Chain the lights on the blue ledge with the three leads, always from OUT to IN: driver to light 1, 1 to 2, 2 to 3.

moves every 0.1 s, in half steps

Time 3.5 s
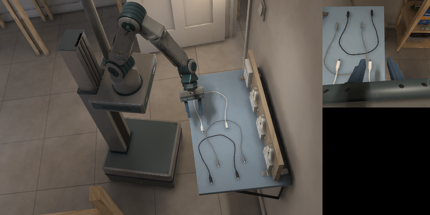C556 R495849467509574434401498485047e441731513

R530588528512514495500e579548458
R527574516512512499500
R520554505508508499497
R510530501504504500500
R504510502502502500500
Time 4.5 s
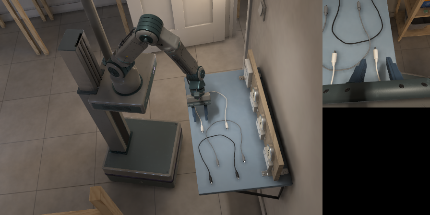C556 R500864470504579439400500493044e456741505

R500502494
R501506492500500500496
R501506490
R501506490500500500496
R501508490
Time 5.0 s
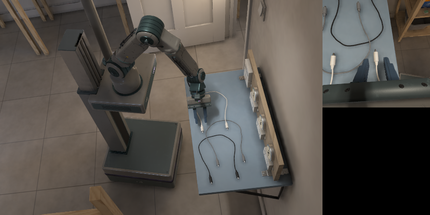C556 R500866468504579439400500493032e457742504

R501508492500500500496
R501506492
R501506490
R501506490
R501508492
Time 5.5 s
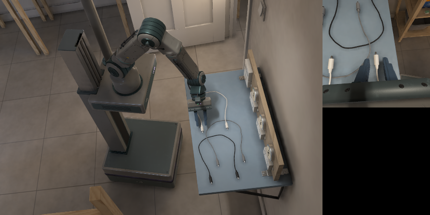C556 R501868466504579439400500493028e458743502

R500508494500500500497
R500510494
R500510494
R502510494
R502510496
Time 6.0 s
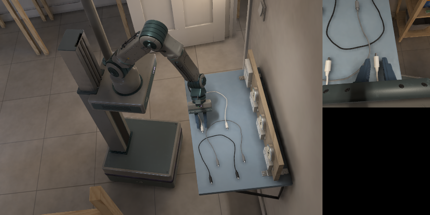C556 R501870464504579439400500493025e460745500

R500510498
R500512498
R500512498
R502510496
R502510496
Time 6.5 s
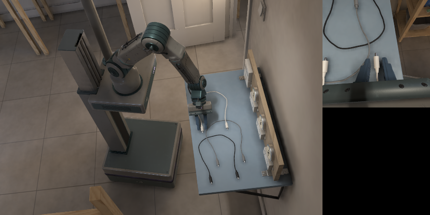C556 R501873463504579439400500493025e462747499

R500500500
hold
hold
hold
hold
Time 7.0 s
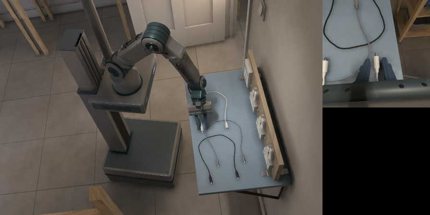C556 R501873463504579439400500493025e462747499

hold
R500500500500500500475
hold
hold
hold
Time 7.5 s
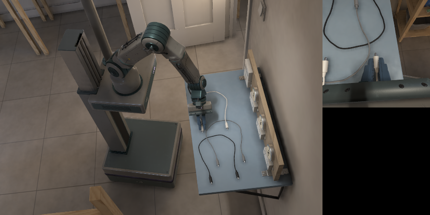C556 R501873463504579439400500493011e462747499

hold
hold
R504480504500496500500
R509460511500490500500
R520444525502482500500
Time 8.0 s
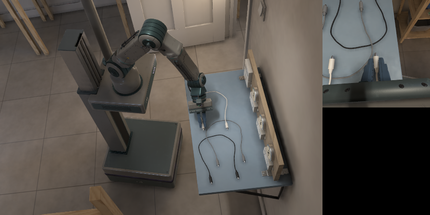C556 R502867465507579439401500488010e459744501

R529442536502472500500
R535458544504466500500
R538480549506464502500
R538496549506464504500
R538500549506462504500
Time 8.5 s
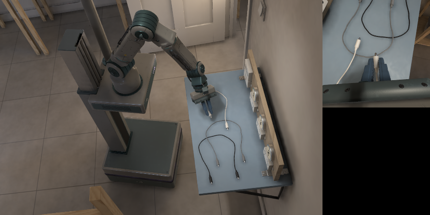C556 R512860478524582448410499457010e452737507

R538500549508462501500
R536498550506464502500
R536498550504464504500
R538498551504462504500
R538498551504462502500
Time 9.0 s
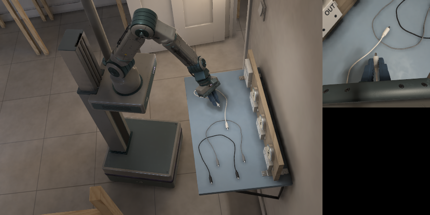C556 R522860491538585462430500429010e452737509

R536498550502462498500
R536498550498462496500
R536498550498462496500
R538498549498464494500
R538496549498464494500e507510483
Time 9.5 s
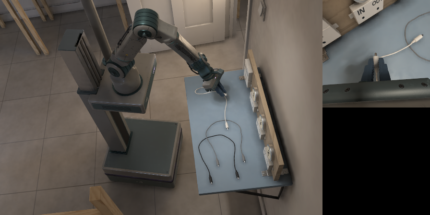C556 R532859505551583476458500409010e453737509

R536496550497462492500e506510477
R536496550499462492500e508512477
R536498552499464492500
R534500552500464494500
R532506550500464496500
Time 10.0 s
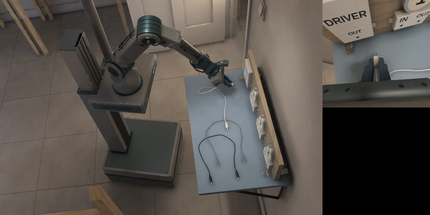C556 R541859519561579495492500400011e456741504

R529512546500468498500
R530516532500478500500
R531512520502486500500
R519506509
R506500502
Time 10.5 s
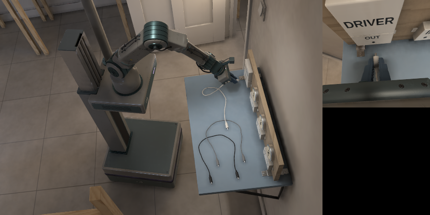C556 R548862525561579505507500400011e462746501

hold
hold
R510500503
R521500507498500500500
R527500506
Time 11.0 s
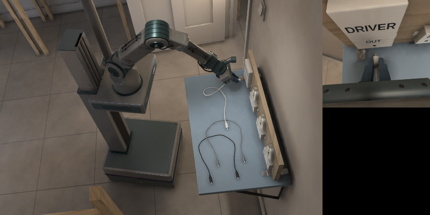C556 R551862526561579504507500400011e463746503

R524500504
R520500501
R518500501
R520500503
R522498500
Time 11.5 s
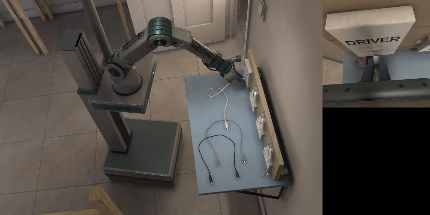C556 R555862526561579504507500400011e466747507

R526498500500500498500
R532498502
R530498502
hold
hold
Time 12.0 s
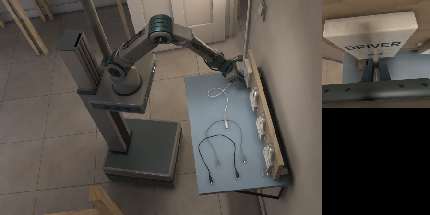C556 R557862527560580504507500400011e468748510

hold
R510498499
R498498498
R496498498
hold
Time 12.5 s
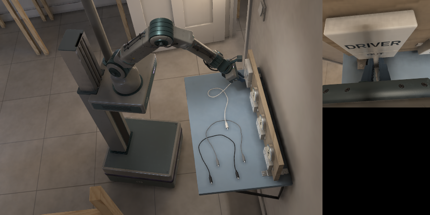C556 R557862526562579504507500400010e467748507

hold
R498498500
hold
hold
hold
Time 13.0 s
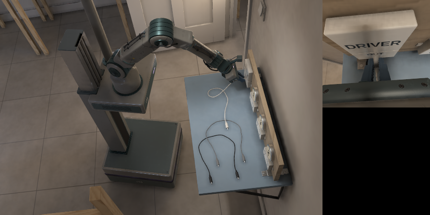C556 R557862526562579504507500400010e467748506

R498498500500500500515
hold
hold
hold
R494494498500502500500
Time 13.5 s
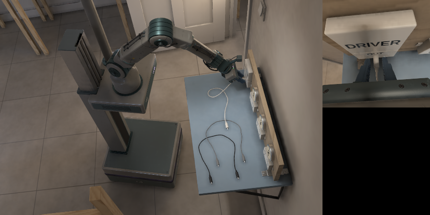C556 R557862526562579504507500400025e467748507

R482478497500508500500
R467462492500516500500
R459452481500526500500
R458458469500534500503
R469476462500538500500
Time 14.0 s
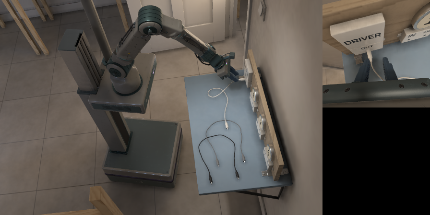C556 R548852522561578491485500401028e457739515

R479496455500540500500
R484504451500540500500
R484504451500538500500
R482504451498538500500
R482504451498540500503
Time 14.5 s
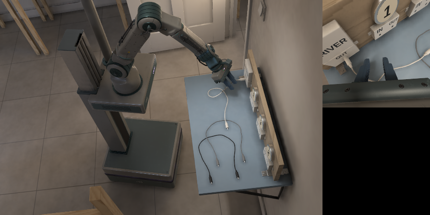C556 R543852508554578469451500413028e457738518

R484504451500540500500
R483504453500540500500
R483504453498540500500
R483504453498540500500
R483504453500538500500
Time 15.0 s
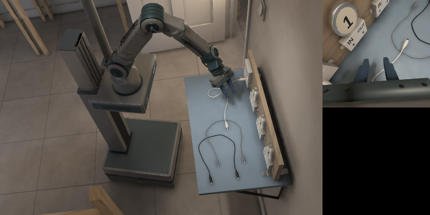C556 R539853496539578451422500437031e460740518

R481504453500538500503
R481504453498540500500
R481504453498540500503
R481508453500538500500
R480520451500538500500
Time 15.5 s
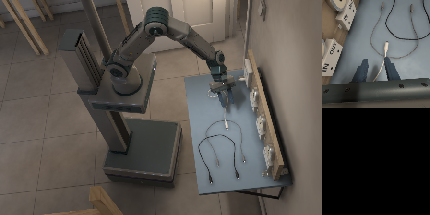C556 R533855483520578440405500469036e464743516

R482538445498536500500
R484550447498532500500
R489546459500522500500
R492534474500514500500
R497516488
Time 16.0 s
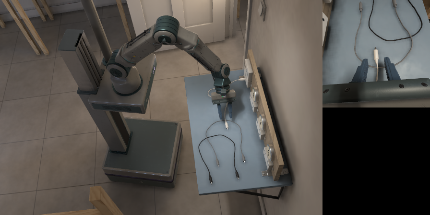C556 R530866472506578437400500491036e472751512

hold
hold
R501510484500498500491
R502522470500496500489
R502528470500496500500
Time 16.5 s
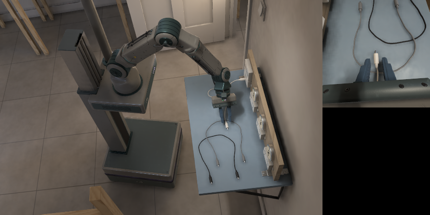C556 R531869468507577437401500489025e474753510

R503524482
R503522492
R504520494
hold
hold
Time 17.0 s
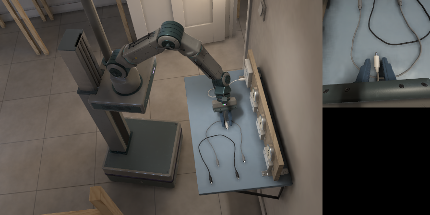C556 R531873466507577437401500489025e476756509

R500506498500500500475
hold
hold
hold
hold
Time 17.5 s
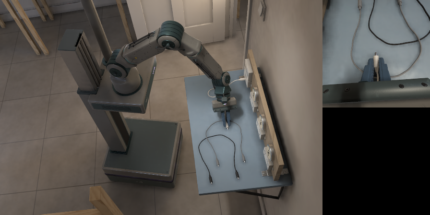C556 R531873466508577437401500489011e476756509

hold
R504486502500492500500
R508464505500484500500
R511442513502476500500
R514438521504468502500
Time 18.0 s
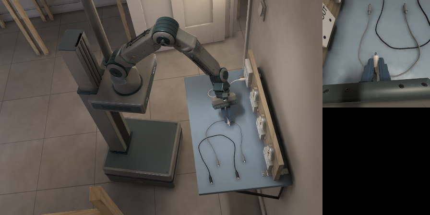C556 R533864468516578439403500475011e471751510

R518454523504462502500
R518478525506462502500
R516494525508462503500
R516498525508462503500
R514498525506462504500
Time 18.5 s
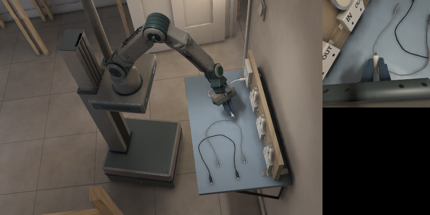C556 R537860475533582453418500443011e463744509

R514498525504460504500
R514500525504460504500
R514500525502462502500
R514498527500462500500
R514496525500460498500e489496487
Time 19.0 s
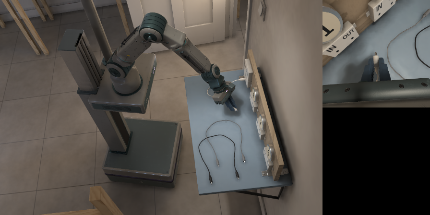C556 R541859482546583468444499417011e460742508

R516496525498460494500e486498473
R514498523497462492500e483504459
R514500525497462492500e480510445
R516498527497462492500e477514435
R516498527499462492500e479518433
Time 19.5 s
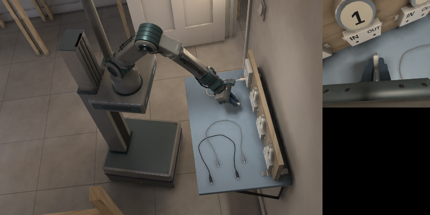C556 R545859489560579485477499403011e455744496

R514500525500462494500
R514504525500462494500
R516510523500466496500
R523510516502476498500
R529508512502486500500
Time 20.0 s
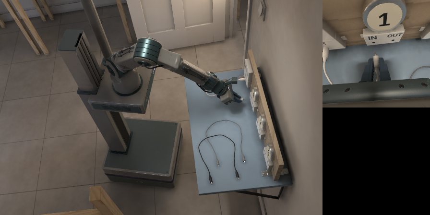C556 R550861494564577503505500400011e454750483

R519504507500492500500
hold
hold
R500500500
R502500502
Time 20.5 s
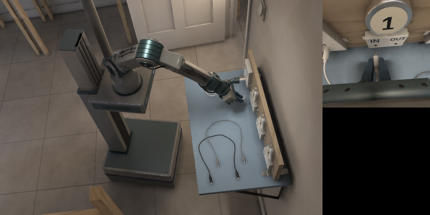C556 R552861495564577505508500400011e455751483

R512502501
R524504500
R526504500
R520500501
R518498501
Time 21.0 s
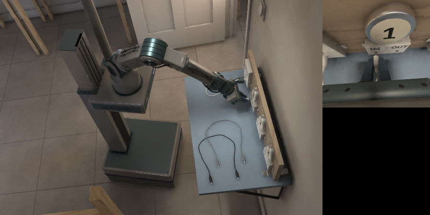C556 R557862495564577505508500400011e459752486

R522500500
R526500502
R530500502
R530500504
hold
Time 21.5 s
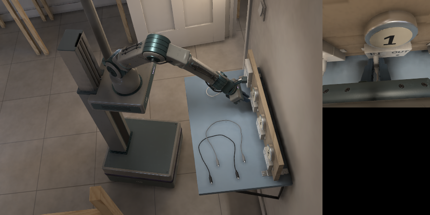C556 R559862495562578505507500400011e463752490

hold
R508498501
R498498502
R496498502
R496498502
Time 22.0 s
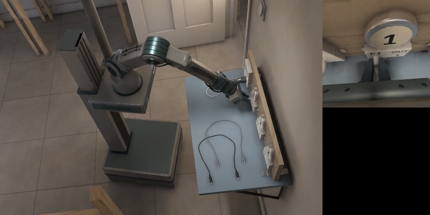C556 R559862495564577504507500400011e461753488

R496498500500500500500
hold
hold
R498498500
hold
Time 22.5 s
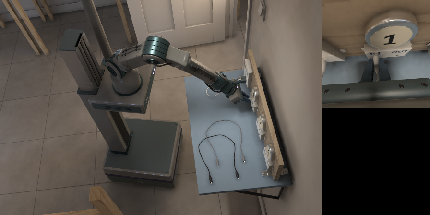C556 R559862495564577504507500400011e461753488

hold
hold
R498498500500500500515
hold
hold
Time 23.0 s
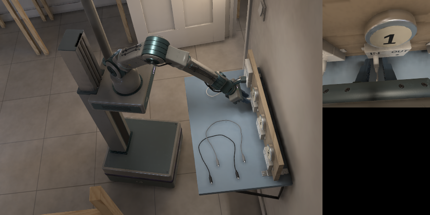C556 R559862495564577504507500400026e461753488

hold
hold
R488488501500504500500
R476470498500510500500
R465454486500520498500
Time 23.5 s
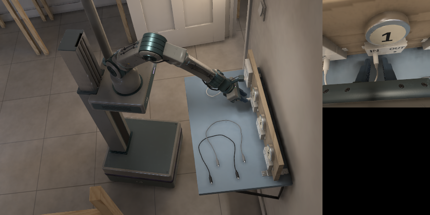C556 R556857495564577501502500400026e459750489

R462450471500530498500
R471466454500536496500
R486486441500538494503
R495500434497540492500
R499502432497540492504
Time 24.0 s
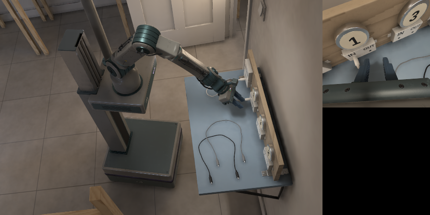C556 R550852480565573478468500405030e453743494

R497502434497538492500
R497502432495538492500
R495502432496538494500
R495504432498538496500
R495504432498540500503
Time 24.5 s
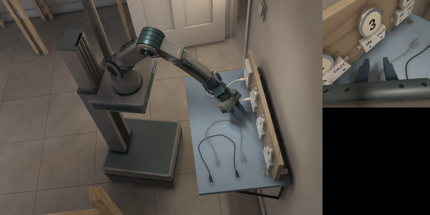C556 R549852462556569455437501422033e457746493

R493504432500540502500
R491504436502538504500
R491504434504538504500
R493504434504538504500
R491506436504540504500
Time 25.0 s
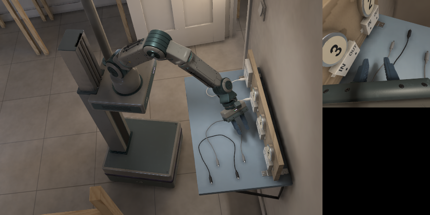C556 R548854444535572440413500450033e463751493

R492508438506540504503
R492514438506538502500
R491530434504536502500
R493546434500534500500
R496548448500526500500
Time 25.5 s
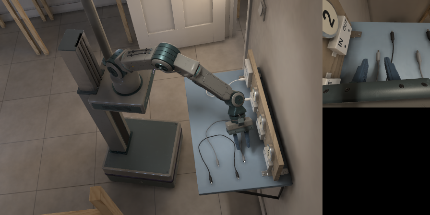C556 R546861427512575435402500482036e470763486

R500540466500518500500
R499522480
hold
R500500500
hold
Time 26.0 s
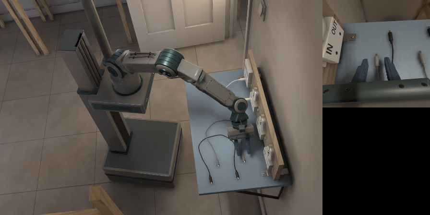C556 R545866424509575435401500487036e473769484

hold
R500500500
R500504498500500500490
R500518494
R501528490
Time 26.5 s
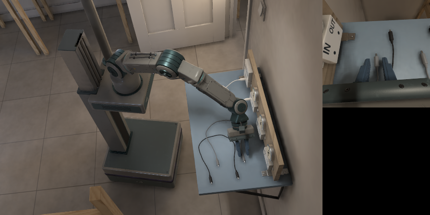C556 R545868423508575435401500487026e474770483

R501528492
R502524494
R502520496
R502516496
hold
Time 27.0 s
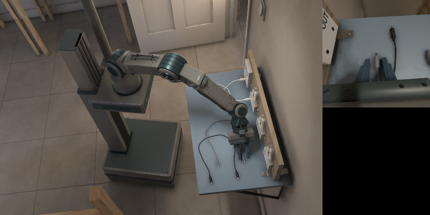C556 R546873422509575434401500487026e476774482

R500508498500500500500
R500508498500500500474
hold
hold
hold
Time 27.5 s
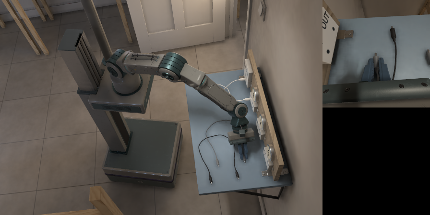C556 R546873422509575434401500487010e476774482

R498508496
hold
hold
R498488502500496500500
R501466510500490500500
